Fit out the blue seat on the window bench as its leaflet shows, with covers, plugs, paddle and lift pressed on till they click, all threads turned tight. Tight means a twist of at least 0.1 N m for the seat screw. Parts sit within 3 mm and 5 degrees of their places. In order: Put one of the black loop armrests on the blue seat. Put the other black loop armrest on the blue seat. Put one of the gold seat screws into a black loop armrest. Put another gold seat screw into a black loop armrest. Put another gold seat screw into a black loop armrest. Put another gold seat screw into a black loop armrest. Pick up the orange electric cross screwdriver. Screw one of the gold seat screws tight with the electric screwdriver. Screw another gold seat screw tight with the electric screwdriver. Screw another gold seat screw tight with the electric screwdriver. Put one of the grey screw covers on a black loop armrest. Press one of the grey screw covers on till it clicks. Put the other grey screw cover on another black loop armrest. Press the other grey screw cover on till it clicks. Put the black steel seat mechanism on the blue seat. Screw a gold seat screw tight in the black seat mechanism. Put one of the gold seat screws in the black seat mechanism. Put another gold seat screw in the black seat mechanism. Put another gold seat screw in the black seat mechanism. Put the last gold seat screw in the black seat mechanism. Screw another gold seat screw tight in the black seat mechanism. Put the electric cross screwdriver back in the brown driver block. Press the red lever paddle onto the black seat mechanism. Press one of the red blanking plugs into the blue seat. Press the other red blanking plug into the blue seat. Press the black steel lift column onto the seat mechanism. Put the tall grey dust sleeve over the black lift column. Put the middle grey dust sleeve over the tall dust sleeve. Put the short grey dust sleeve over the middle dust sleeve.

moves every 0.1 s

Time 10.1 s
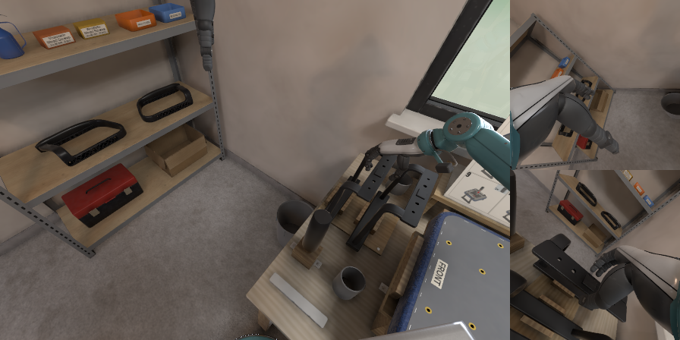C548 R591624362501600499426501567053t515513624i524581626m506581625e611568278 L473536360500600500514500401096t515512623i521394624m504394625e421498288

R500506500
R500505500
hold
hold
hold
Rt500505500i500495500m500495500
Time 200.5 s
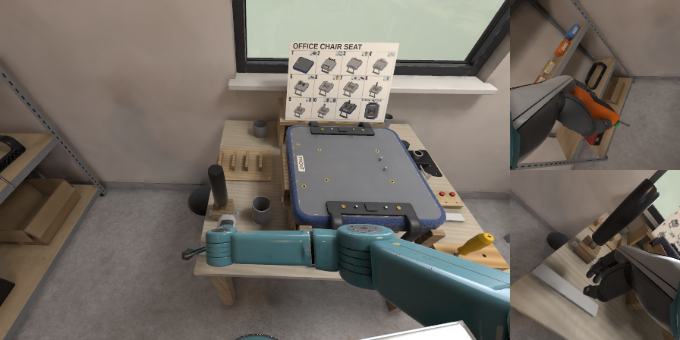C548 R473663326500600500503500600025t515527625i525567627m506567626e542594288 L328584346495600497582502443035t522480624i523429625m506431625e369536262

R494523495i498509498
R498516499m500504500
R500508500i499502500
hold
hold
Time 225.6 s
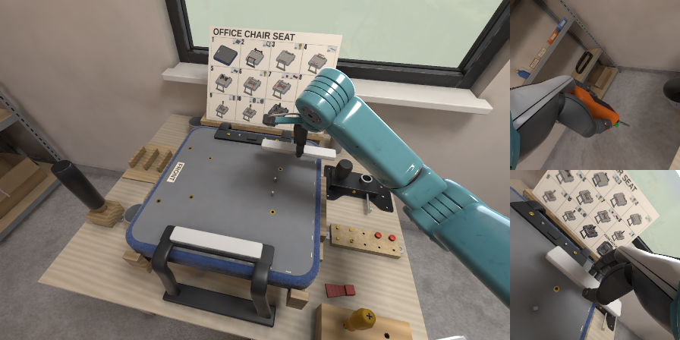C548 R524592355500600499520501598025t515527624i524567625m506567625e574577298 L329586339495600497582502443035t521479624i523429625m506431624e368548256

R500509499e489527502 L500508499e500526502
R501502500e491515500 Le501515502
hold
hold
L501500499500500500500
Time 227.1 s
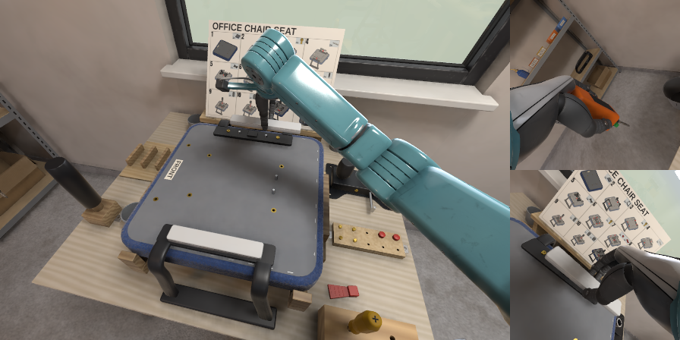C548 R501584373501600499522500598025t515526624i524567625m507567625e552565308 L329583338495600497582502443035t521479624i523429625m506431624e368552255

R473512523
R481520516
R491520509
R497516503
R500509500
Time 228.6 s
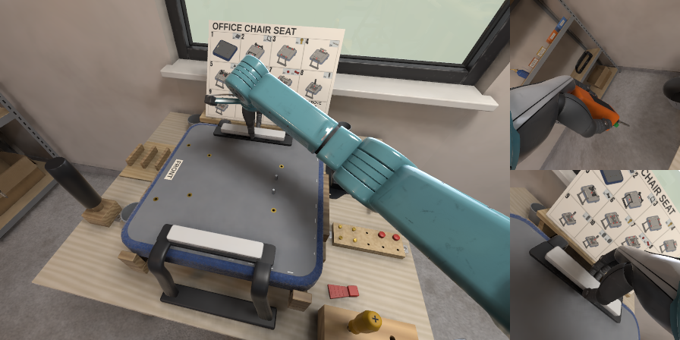C548 R495598380502600498522501598025t515526624i524567625m507567625e541564308 L329584338495600497582502443035t521479624i523429625m506431624e368552256

R500502500
hold
hold
Rt501516496i499493498m500492497
Rt500505499i499497499m500497499
Rt500499500i500501500m500501500
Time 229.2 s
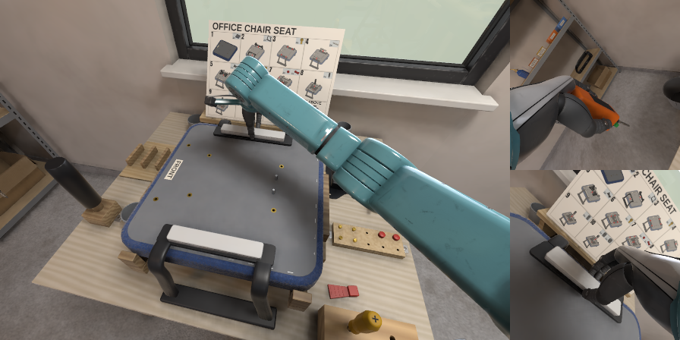C548 R495598380502600498522501598027t515525625i524567625m507567626e541564308 L329584338495600497582502443035t521479624i523429625m506431624e368552256

Rt500499500i500501500m500501500
Rt500499500i500502500m500502500
Rt500498500i500503500m500502500
Rt500494500i500506500m500506500
Rt500494500i500506501m500506500
hold
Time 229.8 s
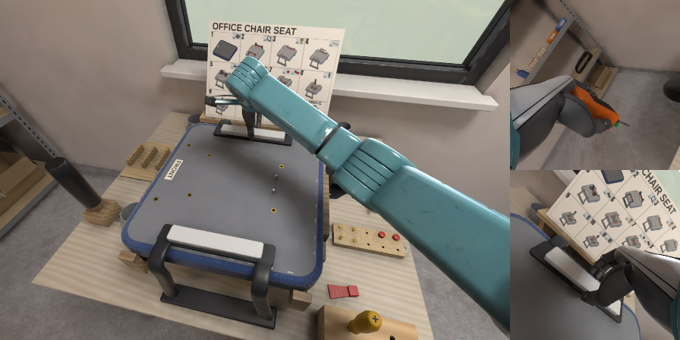C548 R495598380502600498522501598039t514519625i524574625m507574626e541564308 L329584338495600497582502443035t521479624i523429625m506431624e368552256

Rm499502500
Rt501500500
hold
R500499500
R500493501
R501486502
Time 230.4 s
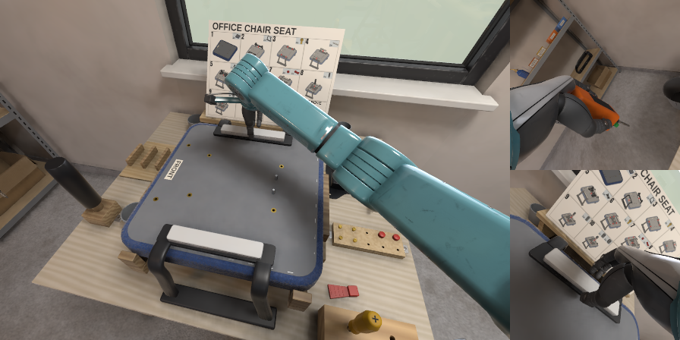C548 R495596381502600498522501598043t515518625i524576626m506576626e541564308 L329584338495600497582502443035t521479624i523429625m506431624e368552255

R502484507
R503487511
R503494514
R503502514
R502508510
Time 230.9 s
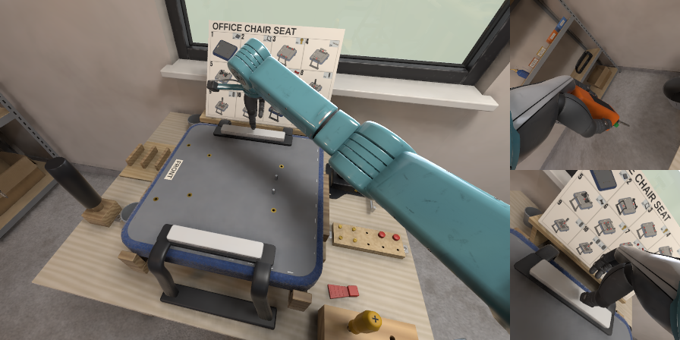C548 R496593387502600498522501598043t515518625i524576626m506576626e538558309 L329584338495600497582502443035t521479624i523429625m506431624e368552256

R501512504
R501513501
R501512500
R501513500
R501516500
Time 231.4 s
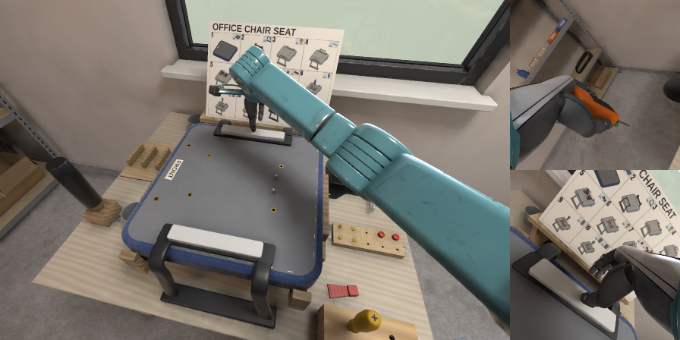C548 R496596388501600499522501598043t514518624i524576626m506576626e538558310 L329583338495600497582502443035t521479624i523429625m506431624e368552256

R501517500
hold
hold
R502510500t502495500i500505499m500505499
R502503500t503487500i500511499m500511499
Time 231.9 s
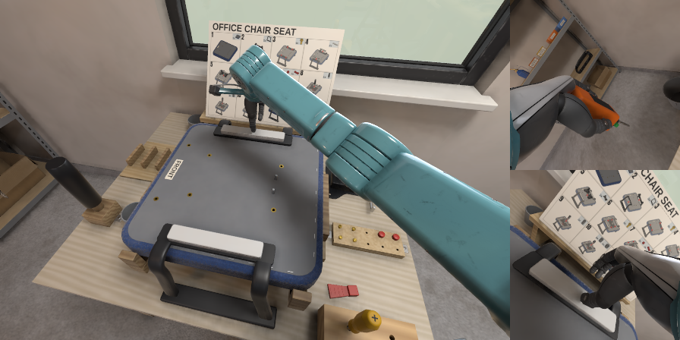C548 R496596388501600497522502598046t515517624i524578625m506578625e537558309 L329584338495600497582502443035t521479624i523429625m506431624e368552256

R502494500t502479500i500515500m500515500
R501483499t502471498i500517500m500517500
R502469499t500480498i500514500m500517500
R507464499t499492499i500508500
R524470498t499500501i500506500e524494506
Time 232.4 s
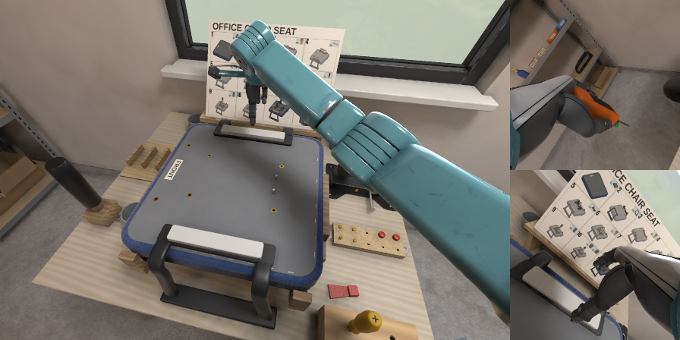C548 R499584387501600499522501598096t516489623i524600625m506602625e539555310 L329583338495600497582502443035t521479624i523429625m506431624e368552256

R542482496500501500500t499502501e540505505
R552495495e547514500
R554505494500501500500e547518496
R553512495e545518492
R552516495
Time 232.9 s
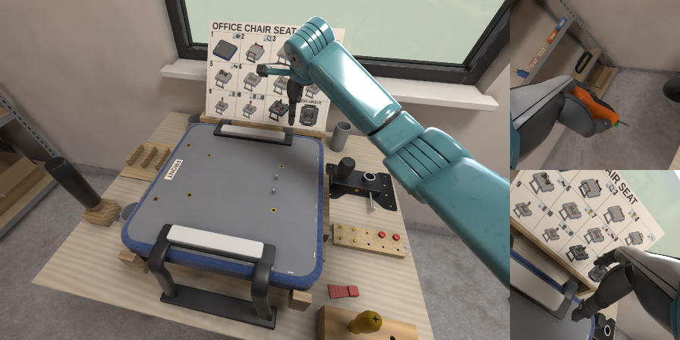C548 R525584384502600499523500597096t515490624i524603625m506603625e562561309 L329583338495600497582502443035t521479624i523429625m506431624e368552255

R551518496500501500500
R551520496
R550522496500501501500
R550523496
R549524496500501500500
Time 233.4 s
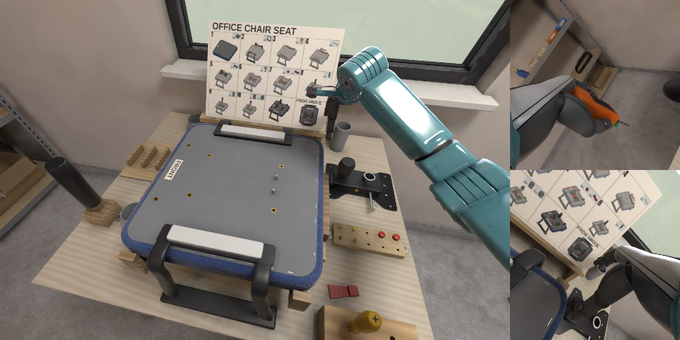C548 R552595382501600500525500597096t515490624i524603625m506603625e582569301 L329583338495600497582502443035t521479624i523429625m506431624e368552255

R548525495
R548527495500501500500e530505479
R547528495
R546530495
R543532494500501500500
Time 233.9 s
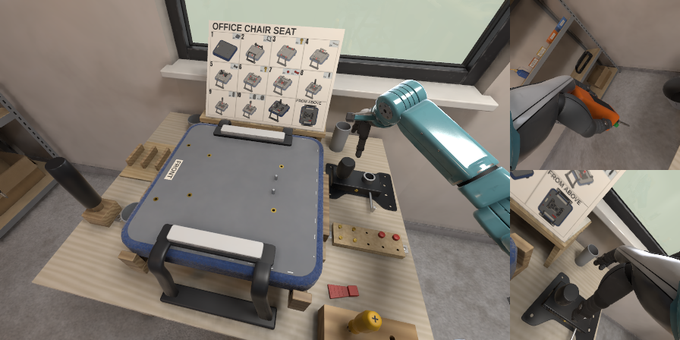C548 R576610379501600500526500597096t515490624i524603625m506603625e596573290 L329584338495600497582502443035t521479624i523429625m506431624e368552256

R534535493
R524537493501501501500
R513531495
R505521498
R500511500
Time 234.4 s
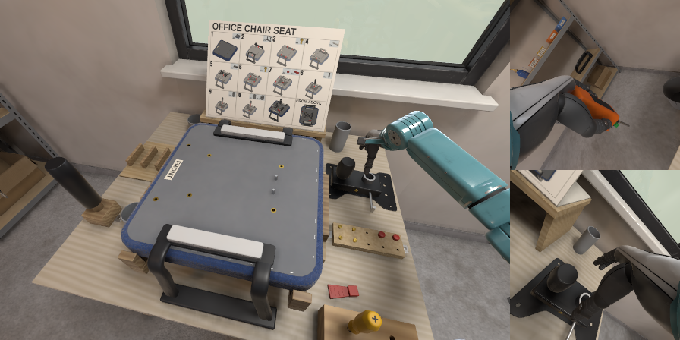C548 R585625377500600500527500596096t515490624i524603625m506603625e600577283 L329584338495600497582502443035t521479624i523429625m506431624e368552256

hold
hold
hold
R499508499
R498517499
R498527499499500499500
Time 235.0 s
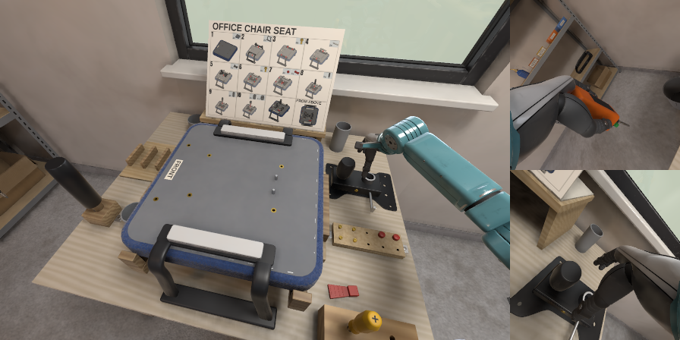C548 R584629377500600500527500596096t515490624i524603625m506603625e599578283 L329584338495600497582502443035t521479624i523429625m506431624e368552256

R499532499
R500534499
R500533500
R500529500 Li497525492m500519492
R500524500
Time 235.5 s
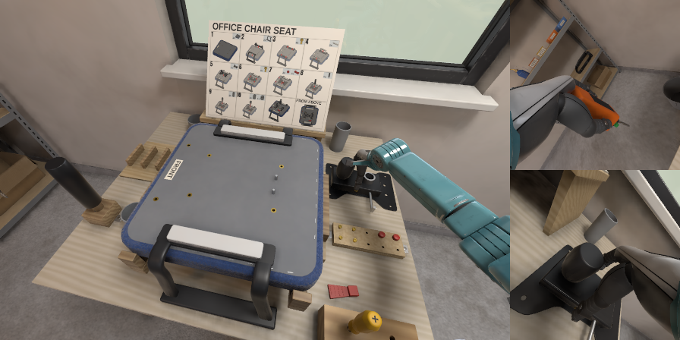C548 R584646376501600499527501596096t515490624i524603625m506603625e593583283 L329584338495600497582502443035t521479624i522429625m507431624e368552256

R500516500
R501509500 Li500524493m499518492
R500504499
hold
R500500500
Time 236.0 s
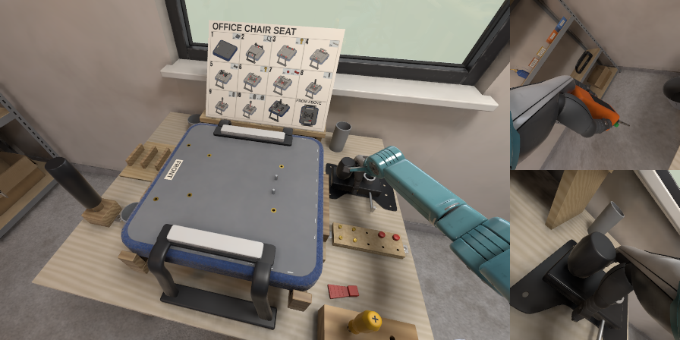C548 R584650376501600499527500596096t515490624i524603625m506603625e591585283 L329584338495600497582502443035t522479624i523428626m507431625e368552256

Li498525492
hold
Rt500507501i500495500m500495500
hold
Rt500506500i500496500m500495500
Rt500504500i500496500m500495500
Rt500504500i500495500m500495500
Rt500505500i500501500m500499500
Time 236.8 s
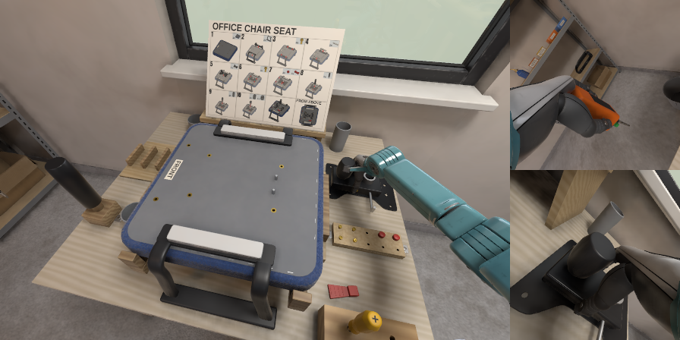C548 R584650376501600500527500596082t516499624i524596625m506596625e591585283 L329584338495600497582502443035t522479624i523428626m507431625e368552255

Rt500501500i500499500m500499500
Rt500517501i499490501m500491500
Rt501535498i499481501m500481499
Rt503548492i498475500m500475497
R500498500
R500494500i498475500m500475497
R500488500t503547491
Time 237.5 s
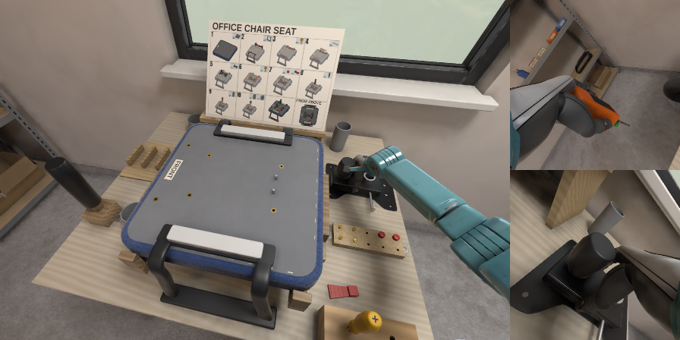C548 R584650376501600499527501596077t516503625i524595625m506595625e591585283 L329584338495600497582502443035t521479624i523428626m507431625e368552255

R500481500m499474496
R500468500501499501500e515489498
R499457499501498500500e520485497
R498445494501496500500
R496440487501494500500
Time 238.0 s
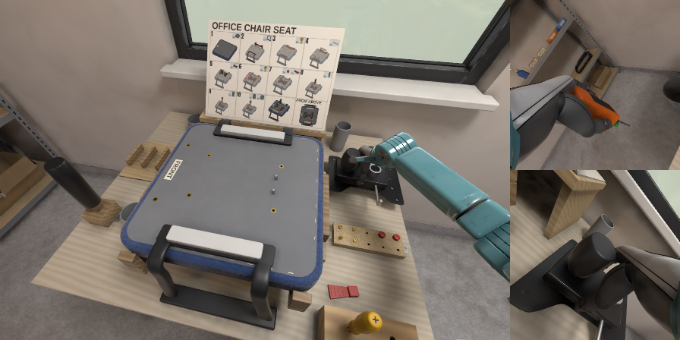C548 R583636374501600499524501597077t516503625i523595625m506595625e598580281 L329583338495600497582502443035t521479624i523428626m507431625e368552255

R496439481501492500500
R495443478500491500500
R495442480500491500500
R495441481500492500500
R495441480500493500500t501546491
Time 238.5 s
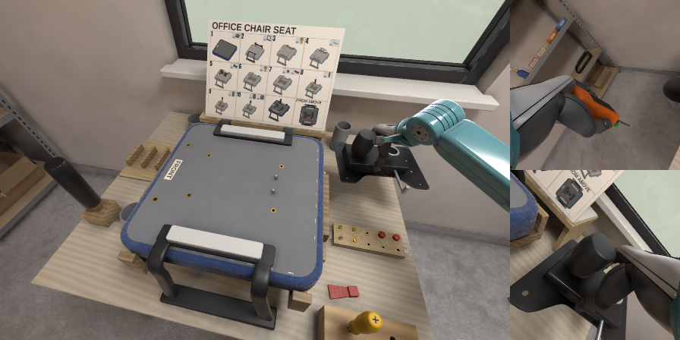C548 R581608364501600500509500600077t516503625i523595625m506595625e611569275 L329583338495600497582502443035t522479624i523428626m507431625e368552255

R495441480500494501500
R495441480500494501500
R495441481500494500500
R494440481500494500500e508477501
R494440481500495500500e506478503
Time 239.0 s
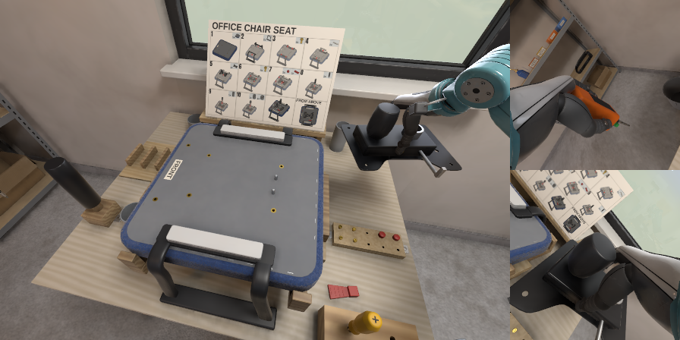C548 R578581354501600500498500600077t516503625i523595626m506595625e617558273 L329583338495600497582502443035t521479624i523428626m507431625e368552255

R494440482500496500500
R493442482500497500500
R492441483501497501500
R491441482501497501500
R490441483500497500500e495474516
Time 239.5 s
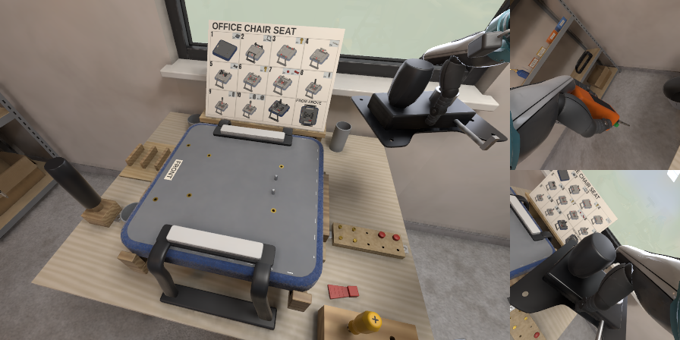C548 R574554345501600500492500600077t516503625i523595626m506595625e616550279 L329584338495600497582502443035t522479624i523428626m507431625e368552255

R489442484e495465515
R488445487500499500500e493466515
R484452491e490468515
R485462494e491474512
R488471496e492476508
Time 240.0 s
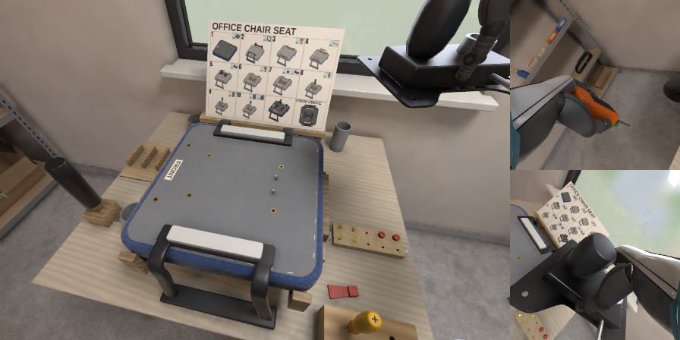C548 R567530339501600500489500599077t515503625i523595626m506595625e612533286 L329584338495600497582502443035t522479624i523428626m507431625e368552255

R494481497e495484504
R497487498
Rt500546491i500474499
R500495499
hold
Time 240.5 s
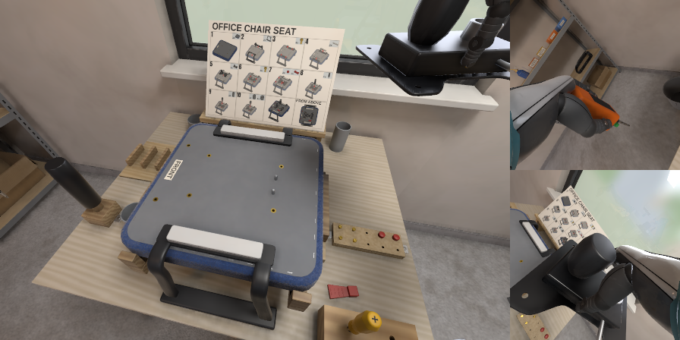C548 R565527339501600500489500599077t514502625i524594626m506595625e611529287 L329584338495600497582502443035t522479624i523428626m507431625e368552255

R499494499
R493494500t504547492i498476500e497494503
R486494503e494489505
R478493505e490484508
R471494507e488481510 Lt502458482
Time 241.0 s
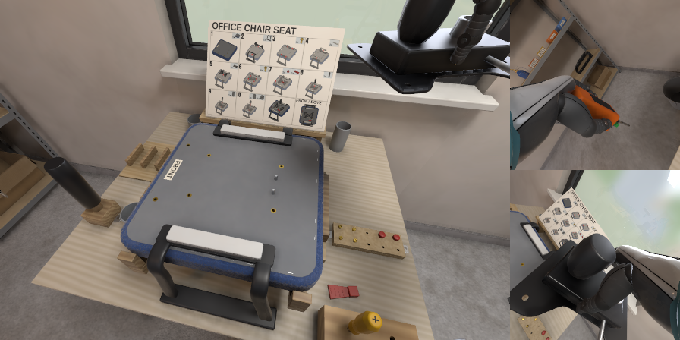C548 R560527340501600500489500599077t513502625i524594626m506595625e609526288 L329583338495600497582502443035t522479624i523428626m507431625e368552255

R465507510e488491511
R462522514500502500500t505547491e485501515
R462532515e483507517
R463534513501502501500
R464534510501503501500
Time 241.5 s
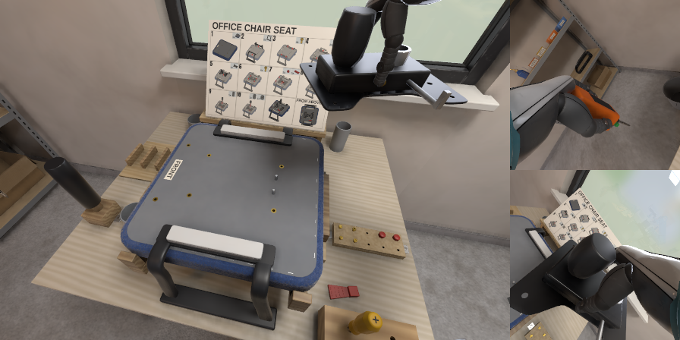C548 R541540348501600499492501600077t515502625i524594626m506595625e601527296 L329583338495600497582502443035t522479624i523428626m507431625e368552255

R464535507501504500500
R463535505500504500500
R461533503500504500500
R459531500501505500500
R458530497501505500500
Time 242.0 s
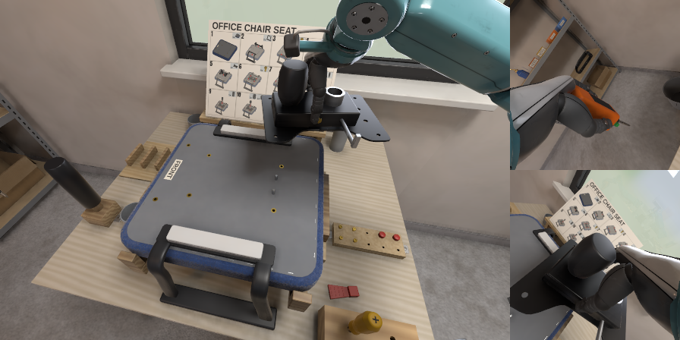C548 R521561351501600499500501600077t515503625i524595626m506595625e588535306 L329583338495600497582502443035t522479624i523428626m507431625e368552255

R457528494501505501500
R455525491500506501500e461511513
R454522488500507500500e456509512
R453519485501507500500e453508509
R452516482501508500500e451501507
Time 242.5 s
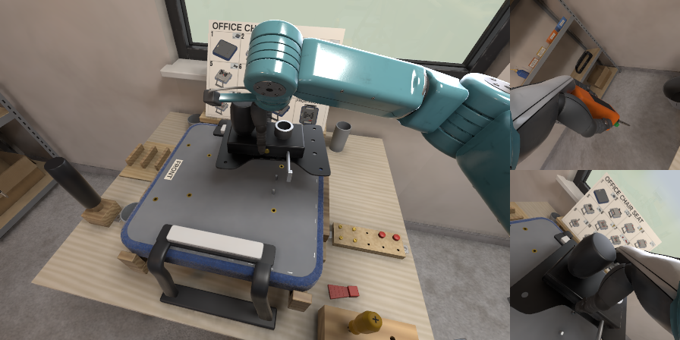C548 R497577347501600500511500599077t515503625i524595626m506595625e566542313 L329584338495600497582502443035t522479624i523428626m507431625e368552255

R453513481500508500500e451489504
R460514482500507500500e457488501
R469515485501505500500e467496498
R484514491500503500500e481504498
R495510497e494506499
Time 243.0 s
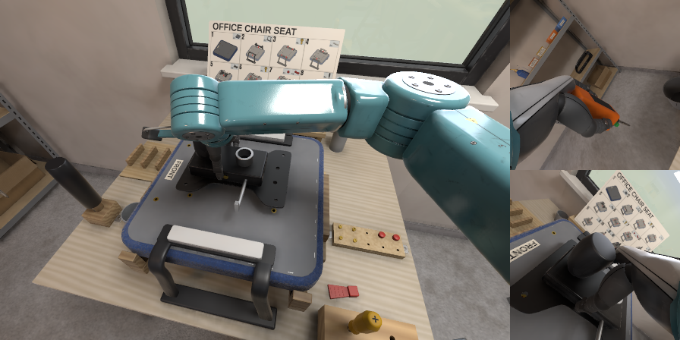C548 R479588339501600500522500598077t516502625i524594626m506595625e546541313 L329584338495600497582502443035t522479624i523428626m507431625e369552255

R501503500m500476496e501503500
Re502499501
hold
hold
hold
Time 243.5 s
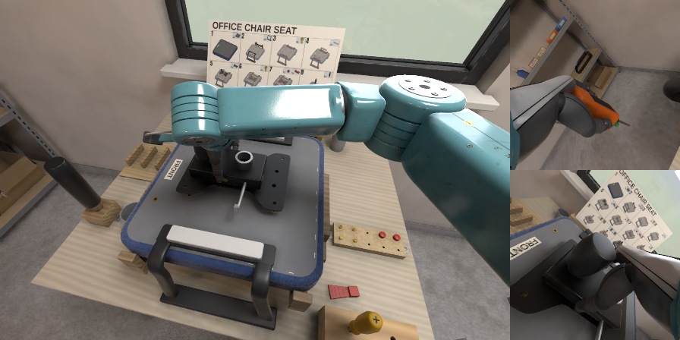C548 R479589339501600499522501597077t516502625i524595626m507595625e546542313 L329583338495600497582502443035t522479624i523428626m507431625e368552255

hold
hold
R500495498
hold
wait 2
R500496500501500499500
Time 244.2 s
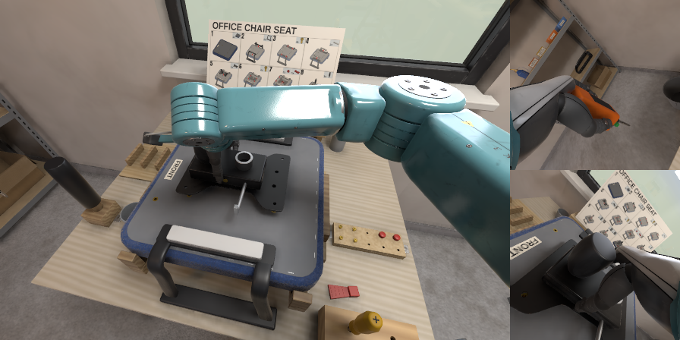C548 R479589339501600499522501597077t516502625i524595626m507595625e546542313 L329583338495600497582502443035t522479624i523428626m507431625e368552255

R499498501500501498500
R499500500500501498500
R500501499
R501502499
R501501500
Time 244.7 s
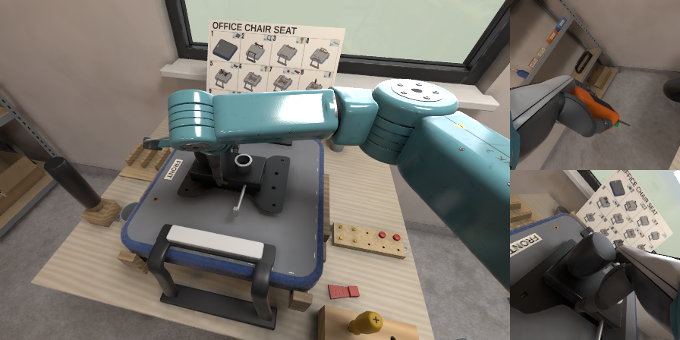C548 R478592339503600499523500597077t516502625i524595626m507595625e545543313 L329583338495600497582502443035t522479624i523428626m507431625e368552255

R500501500
R500501499
R500502499e500501499
R500502499e500501499
R500500499
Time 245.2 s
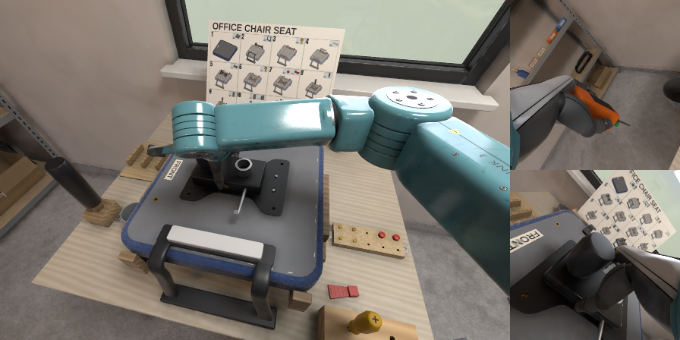C548 R478596340503600499523500597077t516503625i524595626m507595625e545545313 L329584338495600497582502443035t522479624i523428626m507431625e368552255

R500499499
hold
hold
R500494499
hold
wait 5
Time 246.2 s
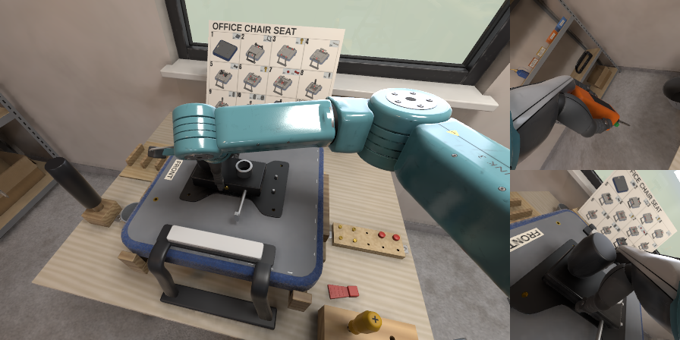C548 R478596339503600499523500597077t516503625i524595626m507595625e545546313 L329584338495600497582502443035t522479624i523428626m507431625e368552255

hold
R500499499t502534497i499483501m499482499
Rt500510501i500495501m500495500
Rt500499500i500501500m500501500
Rt500499500i500501500m500501500
Rt500499500i500502500m500502500
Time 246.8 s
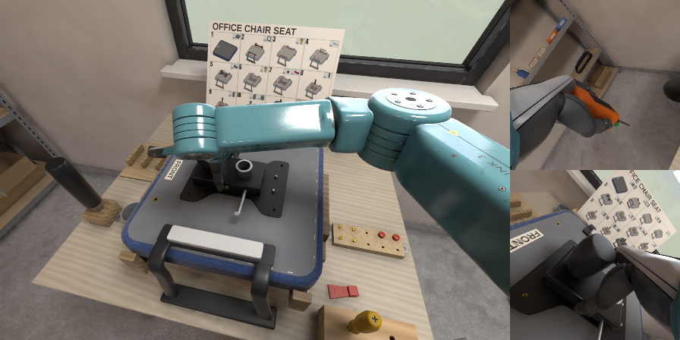C548 R478596340503600500523500597082t515500625i525597625m507597626e545546313 L329584338495600497582502443035t522479624i523428626m507431625e368552256

Rt500499500i500502500m500502500
R501501499t500493500i499503501m500506500
Rt500491499i500507499m500508500
Ri500505499m500505500
Ri500501500m500500499
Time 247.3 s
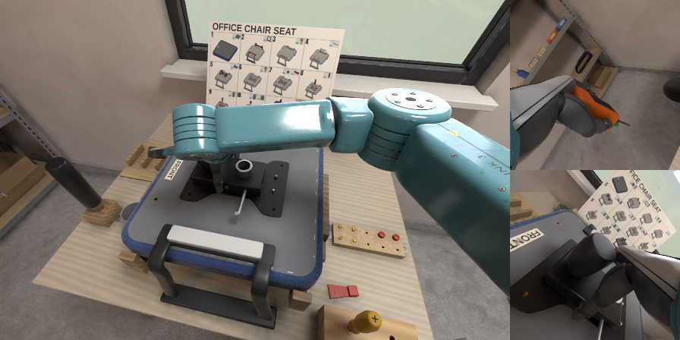C548 R478596339503600500523500597096t515491624i524604625m507605626e545546313 L329584338495600497582502443035t522479624i523428626m507431625e368552256

R500499500
R500494500m500499500
R500487500
R500477500
R500469500e500475502
